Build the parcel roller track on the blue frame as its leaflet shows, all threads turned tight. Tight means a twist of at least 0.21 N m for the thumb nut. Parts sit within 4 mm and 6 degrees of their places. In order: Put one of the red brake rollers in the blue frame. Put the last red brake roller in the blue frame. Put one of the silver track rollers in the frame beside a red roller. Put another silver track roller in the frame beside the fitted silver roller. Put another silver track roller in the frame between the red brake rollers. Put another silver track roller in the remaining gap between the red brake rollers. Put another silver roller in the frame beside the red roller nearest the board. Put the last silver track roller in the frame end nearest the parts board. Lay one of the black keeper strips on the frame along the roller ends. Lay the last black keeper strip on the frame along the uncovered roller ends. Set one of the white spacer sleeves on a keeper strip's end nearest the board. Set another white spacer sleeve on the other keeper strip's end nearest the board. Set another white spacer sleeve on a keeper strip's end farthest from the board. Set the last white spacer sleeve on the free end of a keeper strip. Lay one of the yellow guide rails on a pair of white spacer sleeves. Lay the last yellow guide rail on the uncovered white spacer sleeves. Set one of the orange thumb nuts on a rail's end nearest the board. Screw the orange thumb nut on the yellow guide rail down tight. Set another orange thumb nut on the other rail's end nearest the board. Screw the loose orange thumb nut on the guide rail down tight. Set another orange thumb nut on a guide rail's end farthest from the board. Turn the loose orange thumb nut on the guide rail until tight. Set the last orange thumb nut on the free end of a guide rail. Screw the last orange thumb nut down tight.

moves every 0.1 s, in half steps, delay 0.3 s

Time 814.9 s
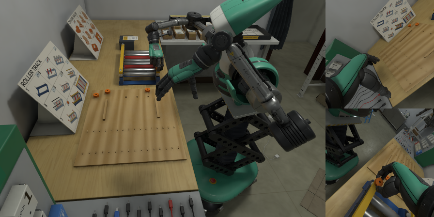C538 R502652542500600500524500403019t509531623i523564624m505565624r490540560l479540554e555607617 L516603403500600500600500493096t515512623i521394624m504394625r487393622l472396602e597608368

R497496500500544500500t517538481i498482493m500482492r499501498l500501498
R496496499500542503500
R497496500500534503500t521536483i497485494m500482492
R497496500499524501500t521535484i496486495r500502499
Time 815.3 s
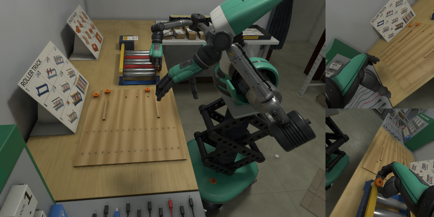C538 R503652542501600500494500400017t504532622i523562624m505565624r490541558l479541553e562610620 L516603403500600500600500493096t515512623i521394624m504394625r487393622l472396602e597608368

R497496500500518500500t522533485m500483493
R499496501500516500500t523533485i496487495m499484493
R499496501500516500500t524532486
R499496501501518501500t524531486
